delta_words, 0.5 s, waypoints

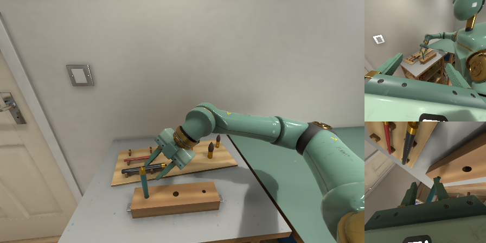R -83 330 334, -67 74 -12, 68 53 -51, 42. L -380 90 -150, 62 9 78, 72 35 -60, 110. Base. Head -38 27. Camera 1256, 0 46 89, 100 0 0

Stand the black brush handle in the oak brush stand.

R left 8 up 3 away 38 tipaway 33 ccw 37 tipleft 8 L right 0 B500500500 E500500
